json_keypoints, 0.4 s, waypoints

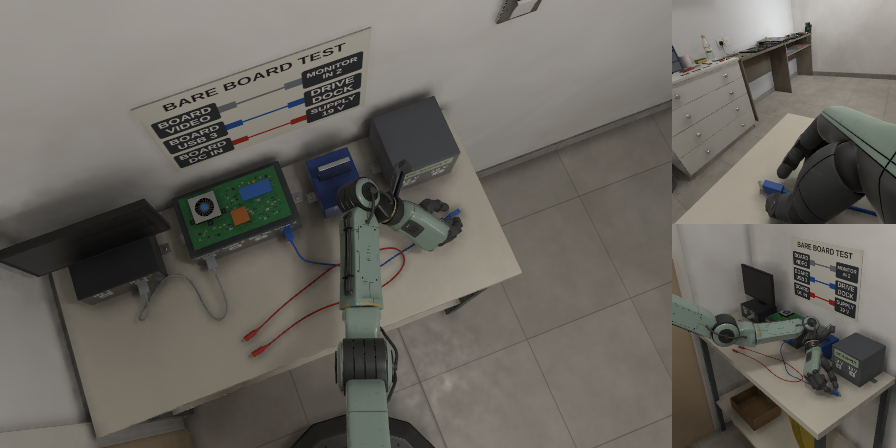R 658 -375 28, 25 -64 -73, -93 -36 0, 10, tips 19 35 149, 21 76 150, 8 53 90, -13 48 80. Camera 354 -27 1418, 25 -7 -97, -28 -96 0
{"arm": {"points": [628.4, -298.5, 115.2, 672.2, -369.6, 27.7, 644.0, -380.4, 27.6], "thumb": [19.1, 35.3, 148.9], "index": [20.9, 76.3, 150.2], "middle": [7.8, 53.0, 90.0], "ring": [-13.4, 48.2, 79.6]}}

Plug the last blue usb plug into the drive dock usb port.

{"arm": {"points": [628.9, -299.8, 105.7, 673.1, -370.4, 18.0, 644.7, -381.4, 17.9], "thumb": [19.4, 36.4, 148.8], "index": [20.8, 75.4, 150.2], "middle": [7.4, 52.5, 89.9], "ring": [-13.4, 48.8, 79.6]}}
